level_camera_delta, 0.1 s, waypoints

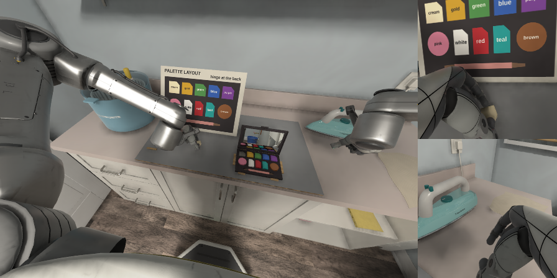R 519 416 351, 1 89 45, 100 0 -2, 14, tips 16 29 122, 18 72 123, 7 47 80, -11 43 71. L -51 485 428, 43 90 9, 21 0 -98, 10, tips 17 -32 122, 18 -69 123, 7 -47 73, -11 -44 65. Base. Head 11 47. Camera 528, 0 73 68, 100 0 0

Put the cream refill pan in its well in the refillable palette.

R501500500500501501501t500500500i500500500m500500499r500500500 L582495484500447500490t500497499i500503499m500500500r500499499 B500500501 E497499
